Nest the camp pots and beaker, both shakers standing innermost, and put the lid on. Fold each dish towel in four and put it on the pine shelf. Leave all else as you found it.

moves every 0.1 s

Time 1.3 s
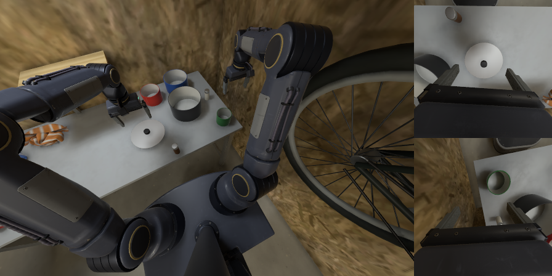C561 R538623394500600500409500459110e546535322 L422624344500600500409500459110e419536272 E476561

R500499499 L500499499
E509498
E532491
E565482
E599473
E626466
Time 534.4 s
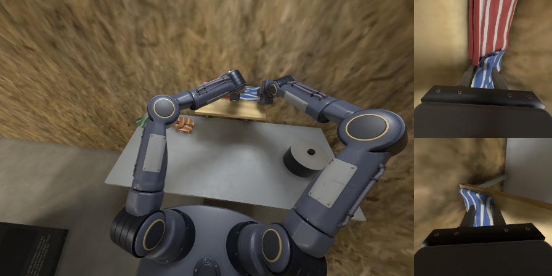C551 R573612417496570571491571430037e592554300 L542611422521570568509429570040e466570335 E508552

hold
hold
hold
R500498499500500500496 L499499499500500500497
R500498499500501499489 L499498499500500500489
L499499498
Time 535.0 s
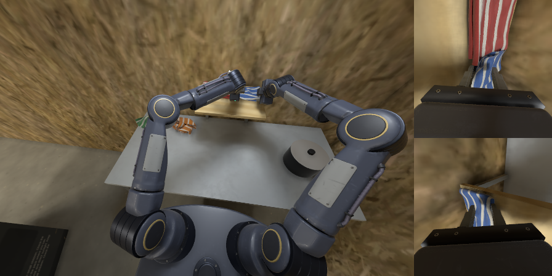C551 R573612417497570571491571430030e592554300 L542611422521570568509429570034e466570335 E508552

R499500498500500500482 L499500498500501501481
R500501497 L498501498
R499502497500500500493 L499502498500500500492
R498502497 L499502497
R498502497500500500494 L499502497500500500494
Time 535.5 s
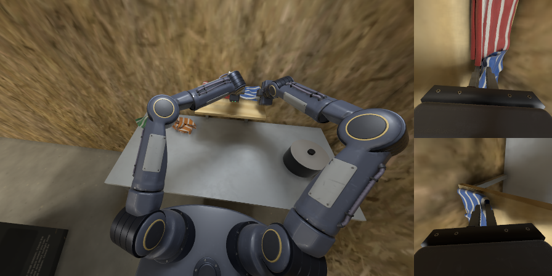C551 R573613416497570571491570430005e592554300 L542612421521570568510429570007e466570335 E508552

R499502497500500500494 L498501497
R500503496 L499502498500500500495
L499502498
R499503497
hold
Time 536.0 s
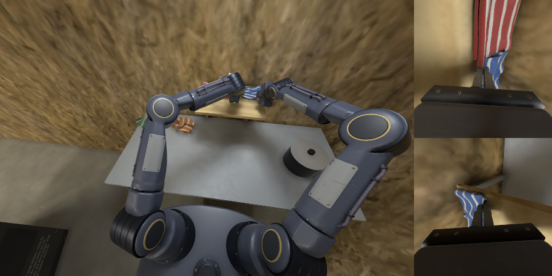C551 R573614415497570571490570430003e592554299 L542613421521570568510429570003e466570335 E508552

hold
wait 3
R500498500 L499498499
R500496500 L500497499
R500493500 L500494499
R501489501 L501491500
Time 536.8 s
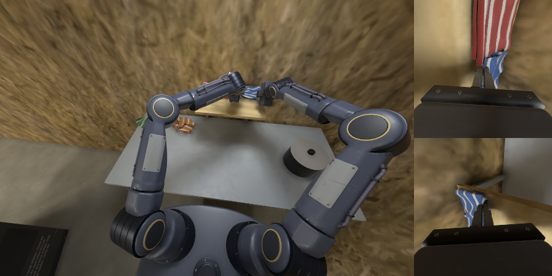C551 R573613415497571571490570430003e592554299 L542613421521571568510430570003e466570335 E508552

R501487501 L501488501
R502486502501500499500 L501487501
R501485502 L501487501501499499500
R501484503501499500500 L501485502
R501483504502499500500 L501484504502500499500
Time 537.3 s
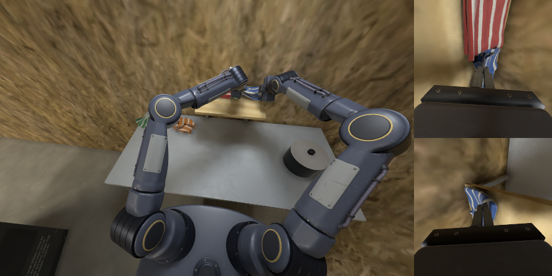C551 R574606417497570572491571430003e592553299 L543607422521570568509429570003e468569334 E508552

R502482506503500500500 L501482506503500500500
R501480507504500499500 L501481507504500500500
R501480507504500499500 L501480507505500499500
R502480507505500499500 L501479507505500499500
R502480508505500499500 L501479508505500499500e509504500
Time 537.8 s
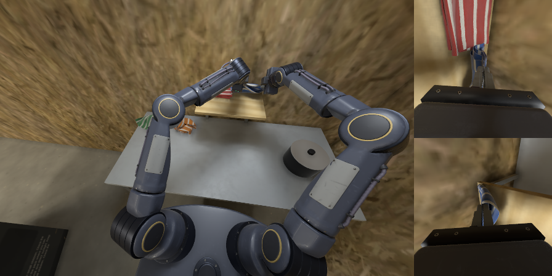C551 R575597421497565576492575435003e591553299 L544597426522565573508425565003e472568333 E508552

R502479508505500499500 L502480507505500499500e510504501
R501479508504500499500 L501480507505500499500
R501478507504500500500 L501478508505500500500
R500476508505500500500 L500477508505500500500
R501476508505500499500 L501476508505500499500
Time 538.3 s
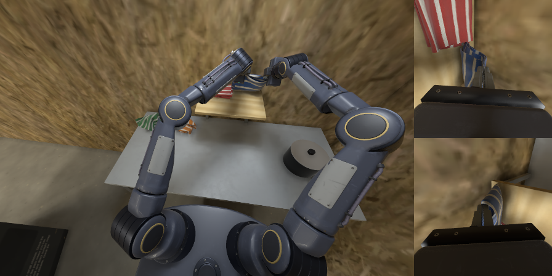C551 R576588425498560580492580440003e590554300 L545588430522560577508420560003e477569332 E508552

R500476508505500499500 L500475508505499499500
R500477508505501499500 L500476508505500499500
R500478507505500499500 L500479507505500499500
R499484505 L499484505504500499500
R500489503502500500500 L499489502
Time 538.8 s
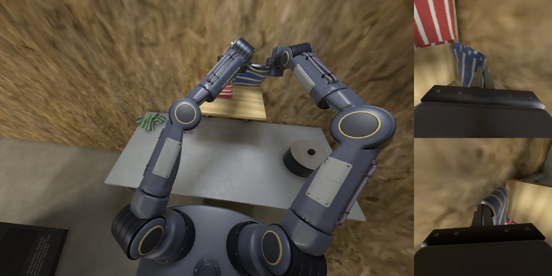C551 R577576430499553585494585447003e588554302 L546576435523553582507416553003e485570329 E508552

R500494501 L499495500
R499497499 L499498499
hold
hold
hold
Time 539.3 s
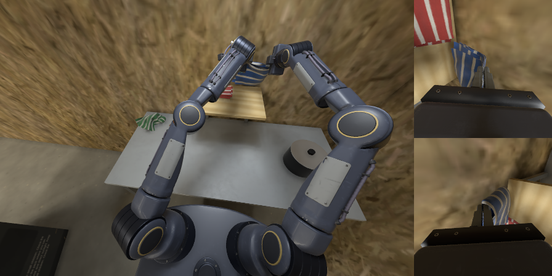C551 R577575430499552585493585448003e588554303 L546575435523553582506415553003e487571329 E508552

hold
hold
hold
hold
hold
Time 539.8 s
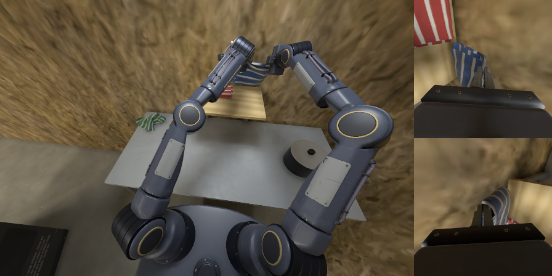C551 R577575430499552585493585448003e588554303 L546575435523553582507415553003e487571329 E508552

hold
L498499498
hold
hold
hold
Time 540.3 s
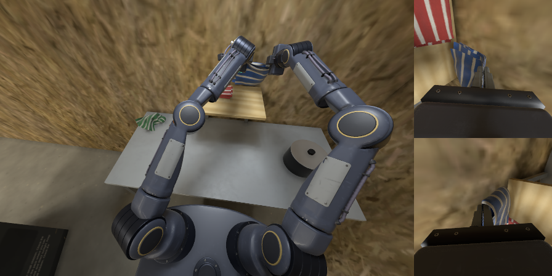C551 R577575430499552585493585448003e588554303 L546575435523553582507415553003e487571329 E508552

hold
hold
R499499500501500500500 L498500499501500500500
R499499502 L498500501502500500500
R500501505502500499500 L498500504503500500500
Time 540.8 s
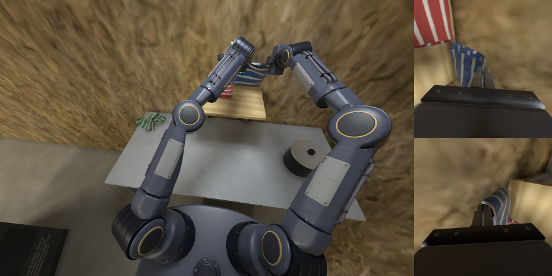C551 R577575431499552586493585448003e587555303 L546575436523551583507414551003e487571329 E508552

R500501508504500499500 L499501507504500499500
R500501510505500499500 L501501510505500499500
R500501511505500500500 L500502511505500499500
R500502511504500500500 L500502509505500500500
R500503509504500499500 L499503508505499500500
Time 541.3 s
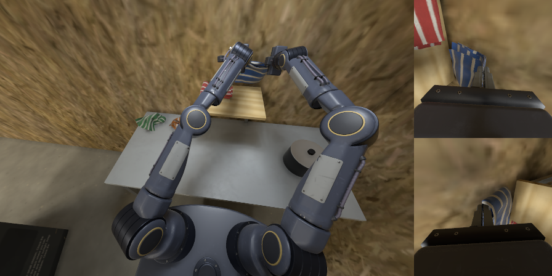C551 R577576437499545589494589455003e587558306 L546576442524545586506411545003e491576329 E508552

R499505506504500499500 L499505505504499499500
R499509502504500500500 L499508502504500499500
R499512498503500500500 L497510499
R498511495 L497513494
R498511490 L497513489
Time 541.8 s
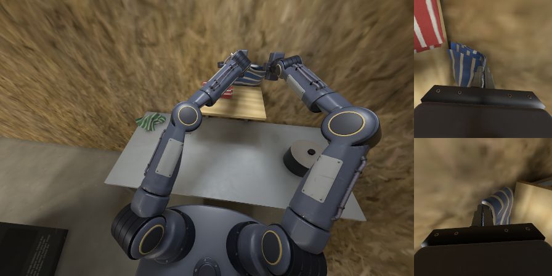C551 R577581438499541591494591459003e588558306 L547581443524541588505409541003e484574332 E508552

R498512485499500500500 L496513485
R497514481498500500500 L496513481498500500500e478490502
R497514481497500500500 L496515480496500501500
R496516482495500500500 L496517482495500501500
R496518483493500501500 L496518483494500501500
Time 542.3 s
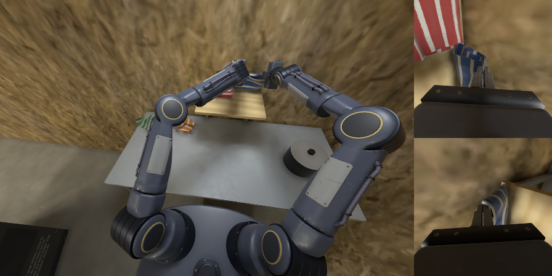C551 R577588430499545589494589455003e589553300 L546588435523545586506411545003e473568332 E508552

R497519484492500501500 L497519484493500501500
R497519485492500501500e506502499 L497519485492500501500
R498520485492500501500e506503499 L497520485492500501500
R498519486492500501500e505503500 L497519486492500501500
R497517487492500501500e503503501 L497518487492500501500
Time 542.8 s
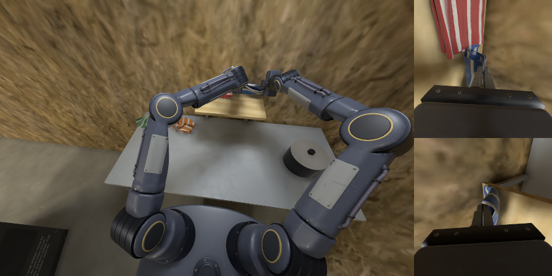C551 R576600422498558582493581442003e591552298 L544600427522557579507418557003e469567332 E508552

R497516489492500501500e503504503 L498516489491500501500
R498516490492500501500 L498516489491500501500
R498515490491500501500 L498515490491500501500
R498514490491500501500 L498515490492500501500
R497514491492500501500 L498514491492500501500
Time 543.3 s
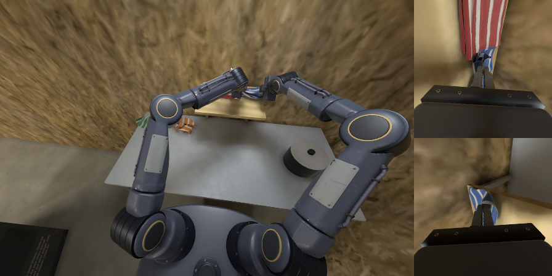C551 R575608418497569572491572431003e593554299 L544608422521569570509428569003e469569334 E508552

R498514491492500501500 L498514491492500501500
R498512491493500501500 L498512492492500501500
R499509493494500501500 L498509493494500501500
R499505496 L498505495496500501500
R499502498498500500500 L498502497
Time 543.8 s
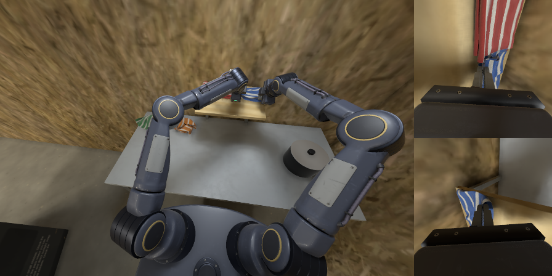C551 R575613415496576565490565424003e593556300 L544613420520576562510436576003e470571334 E508552

R499500498
hold
L499499499
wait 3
L499499499
hold
hold
R499497500501500500500 L499497500
R499494501 L500495501501500500500
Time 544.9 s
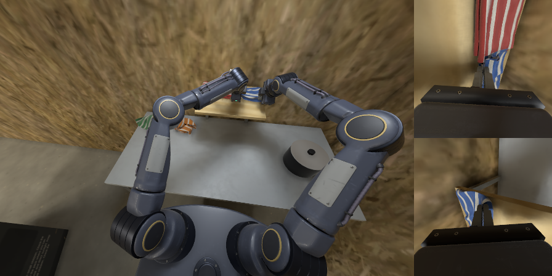C551 R575613415496576565490564424003e593556301 L544613420520576562510436576003e470571335 E508552

R500489502503500499500 L501490502502500499500
R501484504504500499500 L501485504504500499500
R502479506505500499500 L501480506505500499500
R501477508506500499500 L501478508506500499500e505501499
R501474510508500499500 L502476510508500499500e506502500
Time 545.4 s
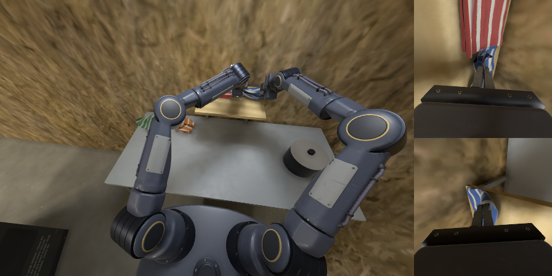C551 R576606417497572569491569428003e592554300 L545607422521572566509431572003e472570334 E508552

R501472512509500498500 L501475512509500499500
R502469513510500498500 L501472513510500498500
R501470514511500498500 L500472514511500498500
R501471514511500499500 L501472514511500498500
R501472514511500499500 L501473515511500499500
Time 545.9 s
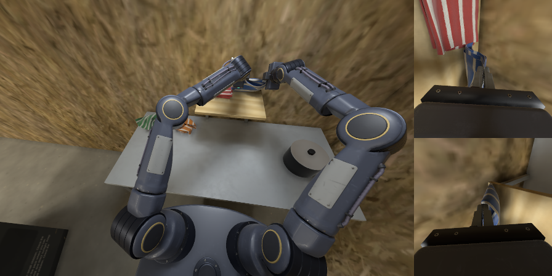C551 R577591425498558581493581442003e591553300 L546592430523558578507419558003e474569332 E508552

R501475514510500499500 L501477514510500499500
R501477515510500498500 L502479514510500499500
R502480515509500498500 L501481514509500498500
R501481514508500499500 L501482515509500498500
R501483513508500499500 L501484514508500499500
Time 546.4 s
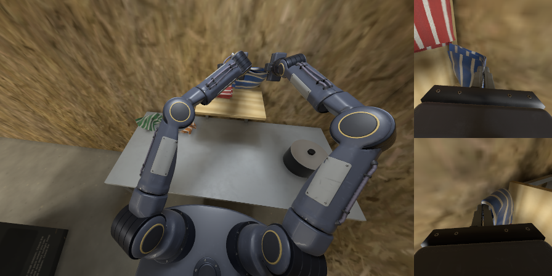C551 R578580433499544590495589456003e589555302 L547582438524545586505411545003e479571332 E508552

R501484512507501499500 L501486512508500499500
R501488508505501499500 L500489508506499499500
R499492505504500499500 L499492504
L499495501502500500500
R499498499501500500500
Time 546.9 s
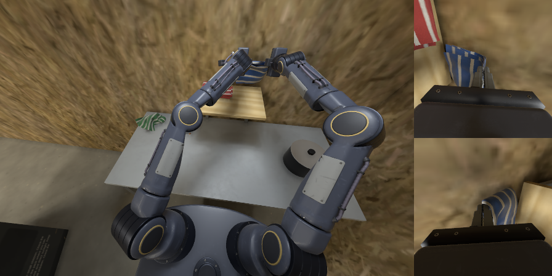C551 R578575438500537593496593463003e587556305 L547577443524537590505407537003e484573331 E508552

hold
hold
L498500498
hold
hold
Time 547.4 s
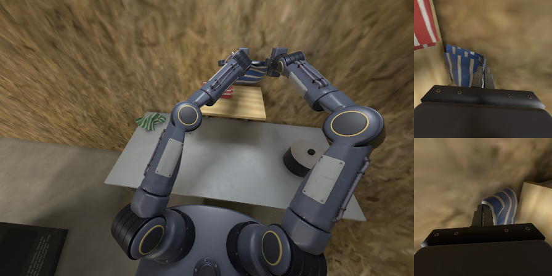C551 R578575438500537593496593463003e587556305 L547577443524537590505407537003e484573331 E508552

hold
hold
hold
hold
hold
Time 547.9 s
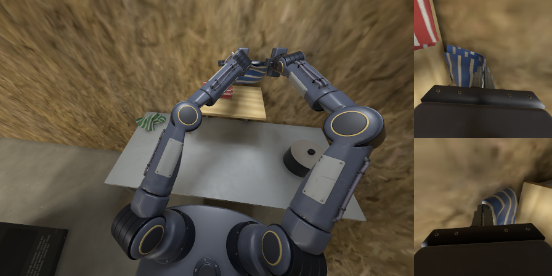C551 R578575438500537593496593463003e587556305 L547577443524537590505407537003e484573331 E508552

hold
hold
hold
hold
hold
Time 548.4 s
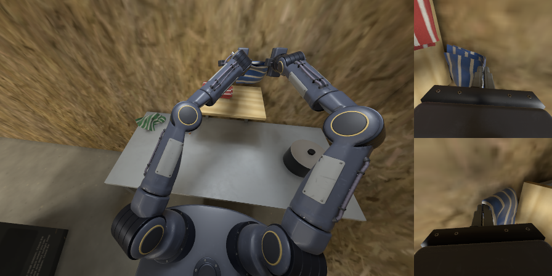C551 R578575438500537593496593463003e587556305 L547577443524537590505407537003e484573331 E508552

hold
hold
hold
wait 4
R499500500 L498500499
R500501502501500500500 L499501501501500499500
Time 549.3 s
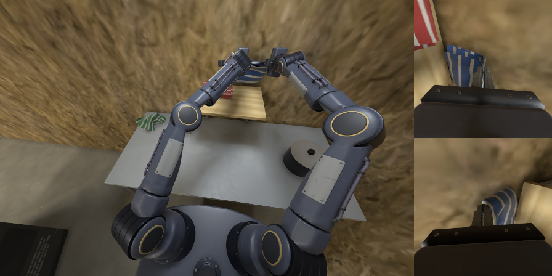C551 R578575438500537593496593463003e587556305 L547577443524537590505407537003e484573332 E508552

R500503504 L499503503502500499500
R501504506502500500500 L499505505
R500506505 L499506504502500500500
R500507504 L499507502
R499508501 L499508500
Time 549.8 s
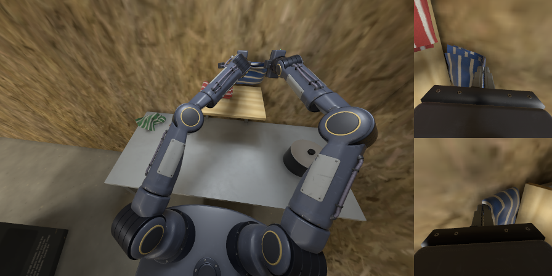C551 R579578441500535594495594465003e587559307 L548581446524535591504406535003e485576332 E508552

R499509499499500500500 L498509499499500500500
R499510498 L498510499
R499510498498500500500 L498510498498500500500
R499509497498500500500 L498509496498500500500
R498507494497500501500 L498507493497500500500
